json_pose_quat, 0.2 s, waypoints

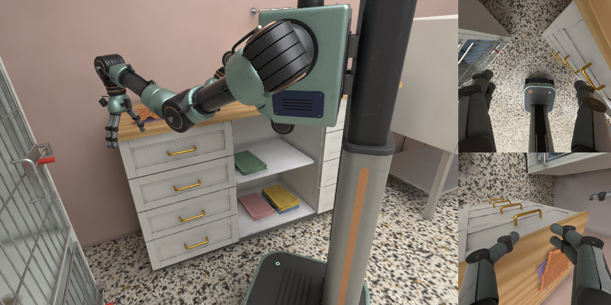R 492 -177 930, 48 35 -80, 56 58 59, 50, tips 0 -34 145, 12 33 146, -12 33 146. L 639 92 919, 0 0 -100, 0 -100 0, 126, tips 0 75 145, 12 -74 147, -12 -74 147. Camera -54 730 1249, 39 -81 -44, -91 -40 -7
{"right": {"position": [0.492, -0.177, 0.930], "rotation": [0.161, 0.372, 0.874, 0.269], "gripper": 0.050, "thumb": [0.000, -0.034, 0.145], "index": [0.012, 0.033, 0.146], "middle": [-0.012, 0.033, 0.146]}, "left": {"position": [0.639, 0.092, 0.919], "rotation": [0.001, -1.000, 0.000, 0.001], "gripper": 0.126, "thumb": [0.000, 0.075, 0.145], "index": [0.012, -0.074, 0.147], "middle": [-0.012, -0.074, 0.147]}}

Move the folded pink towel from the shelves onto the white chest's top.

{"right": {"position": [0.472, -0.187, 0.928], "rotation": [0.118, 0.429, 0.853, 0.274], "middle": [-0.012, 0.034, 0.147]}, "left": {"rotation": [0.000, -1.000, 0.000, 0.000]}}
